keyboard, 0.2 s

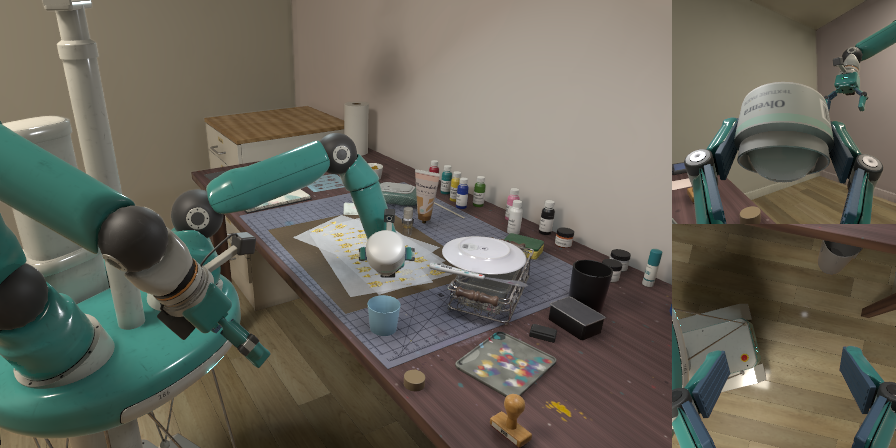R -137 450 606, 38 86 35, 68 0 -73, 95. L 95 485 938, -13 -50 -86, -99 5 12, 74. Camera 1443, 0 41 91, 100 1 0

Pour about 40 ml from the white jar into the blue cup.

L> d6 f1 s2 i1 j7 x10
